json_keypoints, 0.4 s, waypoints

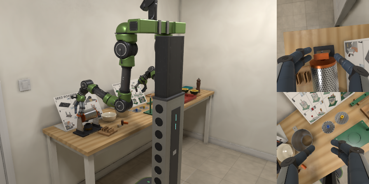R 400 -318 1048, 40 -12 -91, -49 -87 -11, 41, tips 0 -30 145, 12 29 147, -12 29 147. L 494 330 983, -4 31 -95, 98 -18 -10, 59, tips 0 38 146, 12 -37 147, -12 -37 147. Base. Camera -905 1316 1560, 61 -75 -24, -78 -63 0
{"right": {"points": [351.8, -303.7, 1157.1, 414.9, -290.9, 1051.3, 385.0, -344.1, 1044.8], "thumb": [0.0, -29.7, 145.3], "index": [11.5, 29.0, 146.8], "middle": [-11.5, 28.5, 146.8]}, "left": {"points": [499.0, 293.2, 1097.6, 533.0, 322.9, 979.7, 455.8, 336.8, 987.2], "thumb": [0.0, 38.5, 145.6], "index": [11.5, -37.5, 146.7], "middle": [-11.5, -37.4, 146.9]}, "base": [0.0, 0.0, 0.000]}

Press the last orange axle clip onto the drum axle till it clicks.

{"right": {"points": [351.9, -304.9, 1156.4, 414.9, -291.3, 1050.6, 384.9, -345.0, 1043.9], "thumb": [0.0, -29.7, 145.6], "index": [11.5, 29.3, 146.9], "middle": [-11.5, 28.9, 146.8]}, "left": {"points": [482.1, 262.7, 1136.7, 518.0, 305.3, 1022.1, 444.2, 342.5, 1044.9], "thumb": [0.0, 41.7, 145.5], "index": [11.5, -41.2, 146.6], "middle": [-11.5, -40.8, 146.8]}, "base": [0.0, 0.1, 0.000]}
